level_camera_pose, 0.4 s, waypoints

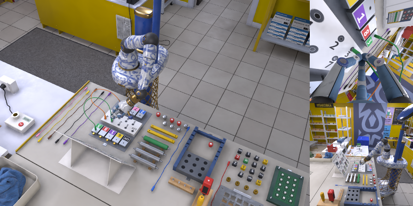R -208 1462 1260, -70 69 -16, -71 -70 10, 0, tips 0 -5 147, 6 5 149, -5 5 149. Base. Camera 2382, 3 72 69, 100 -4 0
R448865565430569484429430510000t500500500i500500500m500500500 B500500500

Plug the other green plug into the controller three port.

R448867565430570484429431509000t500507496i489492493m512491492
